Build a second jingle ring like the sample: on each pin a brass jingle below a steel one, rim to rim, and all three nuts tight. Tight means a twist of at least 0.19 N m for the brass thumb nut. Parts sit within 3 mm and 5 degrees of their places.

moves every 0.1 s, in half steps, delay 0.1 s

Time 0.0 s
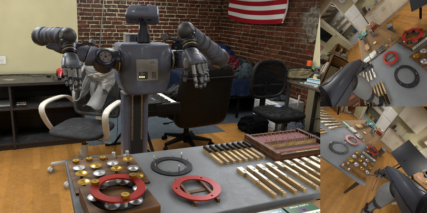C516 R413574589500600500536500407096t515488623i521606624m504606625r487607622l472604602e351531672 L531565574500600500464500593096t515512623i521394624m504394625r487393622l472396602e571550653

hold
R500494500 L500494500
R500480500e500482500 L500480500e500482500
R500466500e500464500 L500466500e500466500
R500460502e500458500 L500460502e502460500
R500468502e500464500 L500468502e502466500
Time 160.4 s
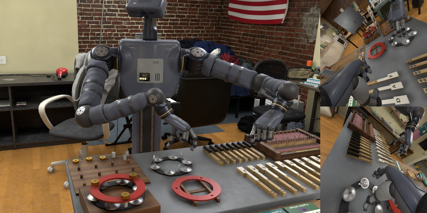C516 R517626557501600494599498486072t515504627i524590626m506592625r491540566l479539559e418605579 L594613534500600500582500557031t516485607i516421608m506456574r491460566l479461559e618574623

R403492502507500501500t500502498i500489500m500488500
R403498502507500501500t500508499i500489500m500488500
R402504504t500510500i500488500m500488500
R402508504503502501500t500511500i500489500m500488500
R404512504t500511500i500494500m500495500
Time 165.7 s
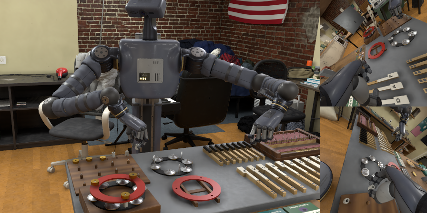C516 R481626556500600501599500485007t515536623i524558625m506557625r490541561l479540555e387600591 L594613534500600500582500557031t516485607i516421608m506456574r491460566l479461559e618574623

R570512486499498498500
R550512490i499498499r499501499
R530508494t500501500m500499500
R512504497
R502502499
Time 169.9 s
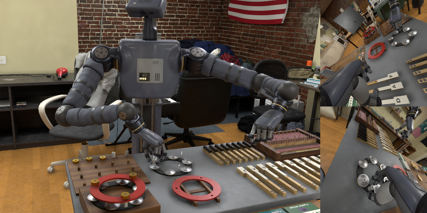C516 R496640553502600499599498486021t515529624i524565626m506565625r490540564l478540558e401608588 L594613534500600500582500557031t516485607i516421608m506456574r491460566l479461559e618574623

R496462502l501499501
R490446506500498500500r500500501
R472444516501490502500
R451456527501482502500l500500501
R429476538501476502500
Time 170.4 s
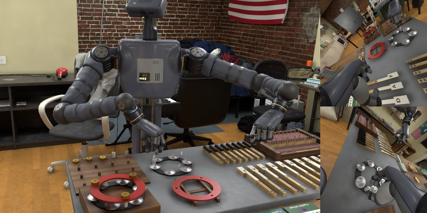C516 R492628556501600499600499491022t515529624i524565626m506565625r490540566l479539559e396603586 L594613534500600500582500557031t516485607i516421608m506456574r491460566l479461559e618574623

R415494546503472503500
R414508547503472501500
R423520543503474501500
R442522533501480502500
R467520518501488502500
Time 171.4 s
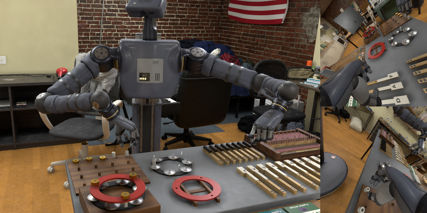C516 R467631569500600500598500519022t515529624i524565626m506565625r490540566l478540560e377597599 L594613534500600500582500557031t516485607i516421608m506456574r491460566l479461559e618574623

R500500500
R500502500
R500506500
R500514500
R500522500
R498526501
R498526501
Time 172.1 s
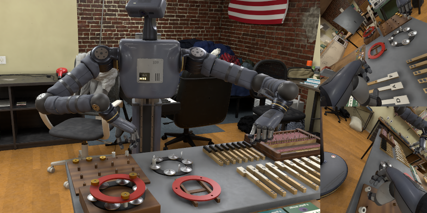C516 R467635569500600500598500519022t515529624i524565626m506565625r490540566l478540560e377599600 L594613534500600500582500557031t516485607i516421608m506456574r491460566l479461559e618574623

R501522502
R501514502
R500506500
hold
hold
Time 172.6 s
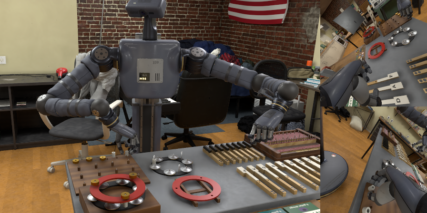C516 R467639569500600500598500519022t515529624i524565626m506565625r490540566l478540560e377600601 L594613534500600500582500557031t516485607i516421608m506456574r491460566l479461559e618574623

R500500500t500504500i500495500m500496500
Rt500505500i500494500m500495500
Ri500494500m500495500
Rt500504500i500495500m500495500
R500500500t500501500i500498500m500499500
Rt501505499i499496499m500498499r500501498l501500499
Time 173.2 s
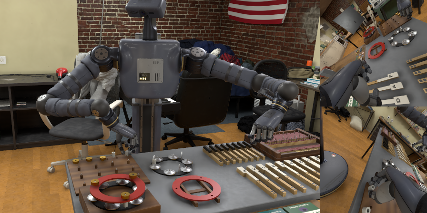C516 R467639569500600500598500519010t515534624i524559626m506560625r490540566l478540560e377600601 L594613534500600500582500557031t516485607i516421608m506456574r491460566l479461559e618574623

Rt501506499m500498499r500500497l501500497
Rt500505499
R500498500i500497499m500497499r500500497l500500498
R500494500r500500497l500500498
R500490500
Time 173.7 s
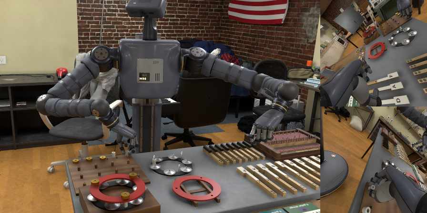C516 R467639569500600500598500519007t515536624i524557625m506558625r490540563l479540557e377600601 L594613534500600500582500557031t516485607i516421608m506456574r491460566l479461559e618574623

Rt500503499i499498500m500498500r500501498l500501498
hold
hold
Ri500498499l501500500
R500498500
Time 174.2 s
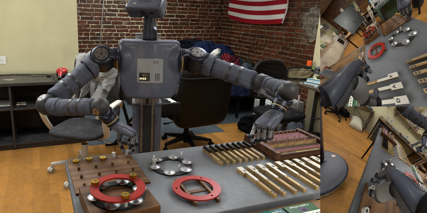C516 R467637569500600500598500519007t515535624i523556626m507558626r490541560l478541554e377600601 L594613534500600500582500557031t516485607i516421608m506456574r491460566l479461559e618574623

R500486500
R502474499
R511460500500496500500
R525452498500492500500
R550456496500486500500
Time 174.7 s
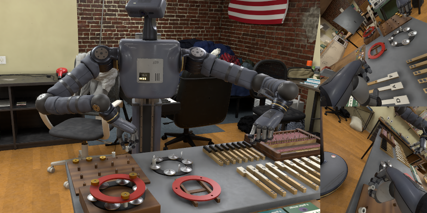C516 R469631569500600500598500521007t515535624i524556625m507558626r490541560l479541554e379598596 L594613534500600500582500557031t516485607i516421608m506456574r491460566l479461559e618574623

R572468496501480502500
R588480493501474502500
R596490492500470500500
R600496490499470498500
R599502493500472500500t500504499m499498499
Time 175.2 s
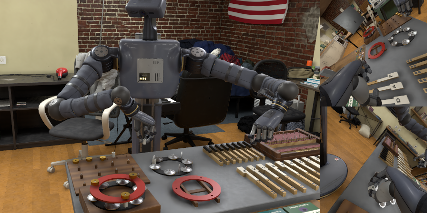C516 R491624567500600500590500543007t515535624i524556625m507558626r490541560l479541554e404600580 L594613534500600500582500557031t516485607i516421608m506456574r491460566l479461559e618574623

R599508493500472500500m499497498
R597512494499470498500t500506498i499498499m500496498r500501499
R591516494499472498500l500500499
R580516494500476500500m500497499
R559512495499484498500
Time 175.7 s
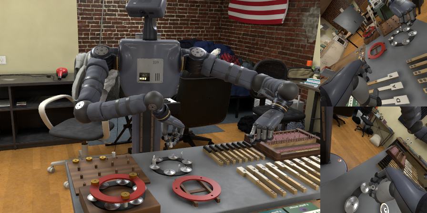C516 R515627565500600501577500564006t515536624i524556625m506557625r490541560l479541554e427598573 L594613534500600500582500557031t516485607i516421608m506456574r491460566l479461559e618574623

R535508496497490499500
R514504498
Rt499503499m500498499
Ri500498500l500500501
Rr500500501
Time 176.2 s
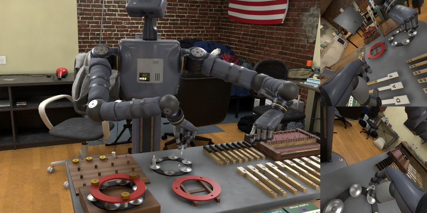C516 R524629564499600500571501570006t515536624i524556625m506557625r490542559l479541554e438596572 L594613534500600500582500557031t516485607i516421608m506456574r491460566l479461559e618574623

hold
hold
R498502501
R498504501502500499500
R499506498
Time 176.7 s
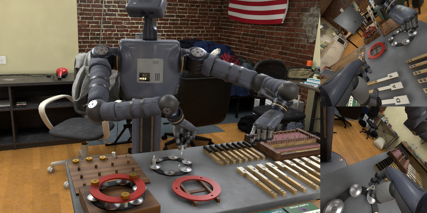C516 R524629565500600500571500570006t515536624i524556626m506558625r490542560l478541555e438597572 L594613534500600500582500557031t516485607i516421608m506456574r491460566l479461559e618574623

R499508498
R500510500499500498500
R498510501
R498508501
hold
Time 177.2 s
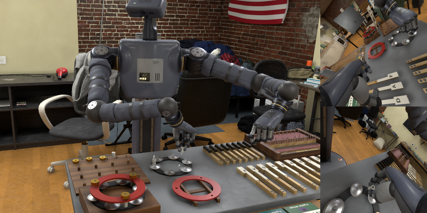C516 R524632564501600500571499570006t515536624i524556626m506558625r490542560l478541555e437598573 L594613534500600500582500557031t516485607i516421608m506456574r491460566l479461559e618574623

hold
hold
R500504500
R500510500
R500518500
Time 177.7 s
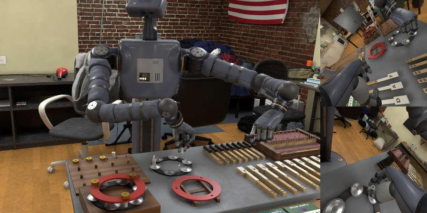C516 R524632564501600500571499570006t515536624i524556626m506558625r490542560l478541555e437598573 L594613534500600500582500557031t516485607i516421608m506456574r491460566l479461559e618574623

R500522500
R498524501
R498524501
R500520500
R500512500
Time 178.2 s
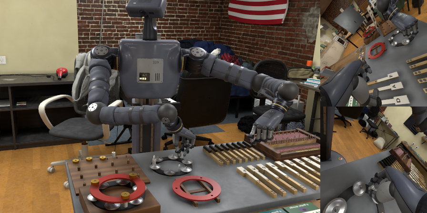C516 R524639564501600500571499570006t514536624i524556626m506558625r490542560l478541555e437601575 L594613534500600500582500557031t516485607i516421608m506456574r491460566l479461559e618574623

R500506500
hold
hold
hold
Rt500502500i500499500m500499500
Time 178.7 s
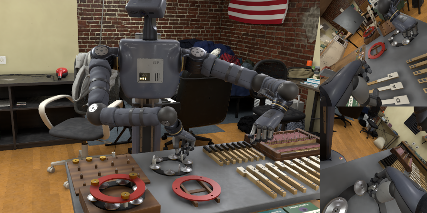C516 R524640564501600500571499570006t514536624i524556626m506558625r490542560l478541555e437601575 L594613534500600500582500557031t516485607i516421608m506456574r491460566l479461559e618574623

Rt499500500i500499500m500499500
Rt500499500i500502500m500502500
Rt500497500i500503500m500503500
Rt500496500i500505500m500504500
Rt500494500i500509500m500506500r500500501l500499501
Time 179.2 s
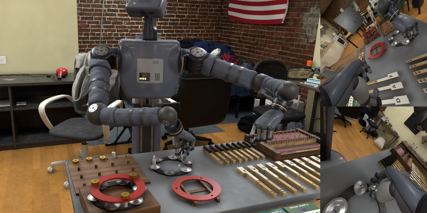C516 R524640564501600500571499570009t514534624i524557626m506559625r490542560l478541555e437601575 L594613534500600500582500557031t516485607i516421608m506456574r491460566l479461559e618574623

Rt501496500i500507500r500499503l501499503
Rr500498503l501498503
Rr500499503
Rr500500502l500500502
R498492501r500500502
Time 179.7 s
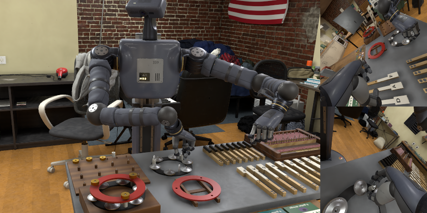C516 R524640564501600500571499570022t515529624i524566626m506565625r490540564l479539558e437601575 L594613534500600500582500557031t516485607i516421608m506456574r491460566l479461559e618574623

R498478501r500500502
R496460500l500500501e494480485
R487444499
R467442499500504500500
R439456500500506500500
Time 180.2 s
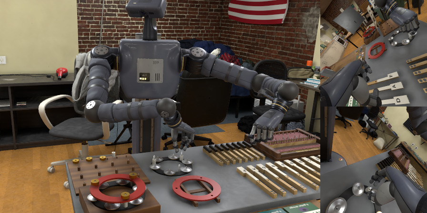C516 R520629564501600500572499569022t515529624i524566626m506565625r490540566l478539560e433597572 L594613534500600500582500557031t516485607i516421608m506456574r491460566l479461559e618574623

R414472502501508502500
R399484501501510502500
R394492501501510502500
R392496502501510502500
R392500502500510500500
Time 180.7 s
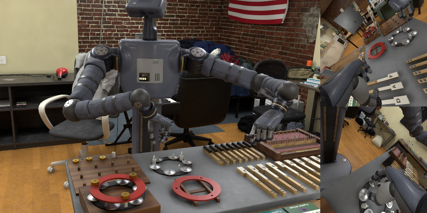C516 R494624565500600500578500562022t515529624i524566626m506565625r490540566l479539560e408598577 L594613534500600500582500557031t516485607i516421608m506456574r491460566l479461559e618574623

R393506499500510500500
R393510499503510501500
R393514499503510501500
R399516501500510500500
R409520501500508500500
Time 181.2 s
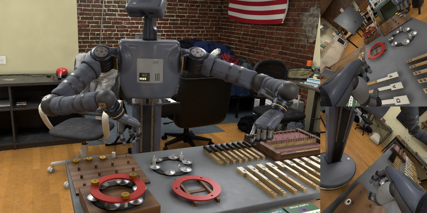C516 R467627564500600500583500555022t515529624i524566626m506565625r490540566l479539560e387596587 L594613534500600500582500557031t516485607i516421608m506456574r491460566l479461559e618574623

R433520500501506502500
R459518500501504502500
R480512500
hold
hold
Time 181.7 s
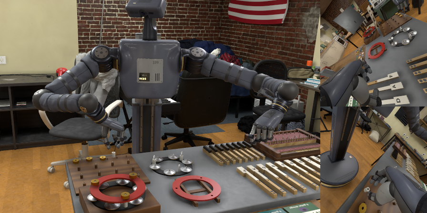C516 R454631565500600500586500552022t515529624i524566626m506565625r490540566l479539560e375594597 L594613534500600500582500557031t516485607i516421608m506456574r491460566l479461559e618574623

R500500500
hold
R500502500
R500506500
R500514500
R500522500
R500526500
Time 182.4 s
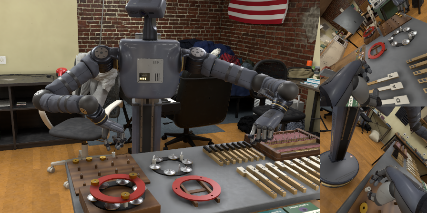C516 R454634565500600500586500552022t515529624i524566626m506565625r490540566l479539560e375595598 L594613534500600500582500557031t516485607i516421608m506456574r491460566l479461559e618574623

R500526500
R500520500
R500514500
R500508500
hold
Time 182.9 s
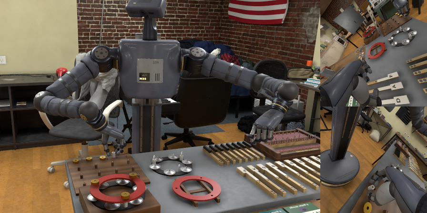C516 R454639564500600500586500552022t515529624i524566626m506565625r490540566l479539560e375596599 L594613534500600500582500557031t516485607i516421608m506456574r491460566l479461559e618574623

hold
R501500502t500504500i500494499m500496500
hold
Rt500504500i500494500m500495500
Rt500504500i500496500m500495500
Rt500504500m500496500
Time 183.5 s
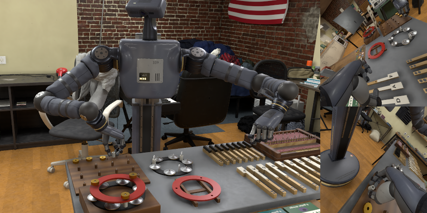C516 R454639565500600500586500552011t515533624i524559625m506560625r490540566l479539560e375596599 L594613534500600500582500557031t516485607i516421608m506456574r491460566l479461559e618574623

Rt500501500m500499500
Rt500504499i499497499m500498499r500500498l500500499
Rt500503499m500499499r500500497l501500497
Rt500503499m500498499
R500498500r500500497l501500497
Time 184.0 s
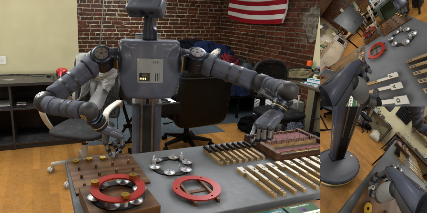C516 R454639565500600500586500552007t515535624i524557625m506558625r490540563l479539557e375596599 L594613534500600500582500557031t516485607i516421608m506456574r491460566l479461559e618574623

R500496500l500501498
R500492500i500498500r500501498
R500490500m500499500
hold
hold
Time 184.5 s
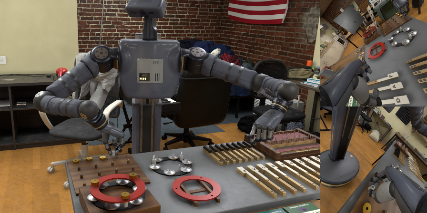C516 R454637565500600500586500552007t515535624i524557625m506558625r490541561l479540555e375596599 L594613534500600500582500557031t516485607i516421608m506456574r491460566l479461559e618574623

hold
R500486500t500504499i499498499m500498499l500500499
R502470499r499501499
R507456497500506500500
R516452496500512500500e500482485
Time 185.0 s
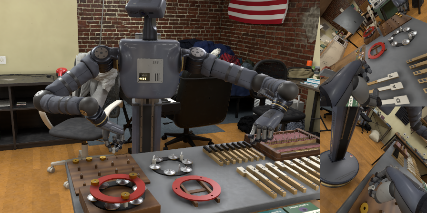C516 R455632564500600500587500550006t515536624i523556625m506558625r490542560l478540554e375594597 L594613534500600500582500557031t516485607i516421608m506456574r491460566l479461559e618574623

R528462488502520499500i500497499
R541476483502528499500r500500499
R549488477500534500500
R553494476498536501500
R553494476500536500500
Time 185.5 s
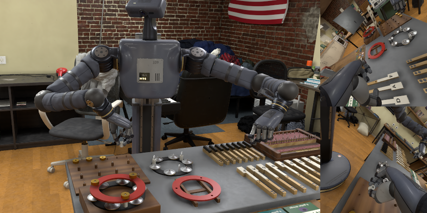C516 R466625559499600500597500525006t515535624i524556625m506558625r490542560l478540554e380594592 L594613534500600500582500557031t516485607i516421608m506456574r491460566l479461559e618574623

R553494478499536498500
R552496478497538499500
R552496478498538501500
R553494476500536500500
R553494476499536498500
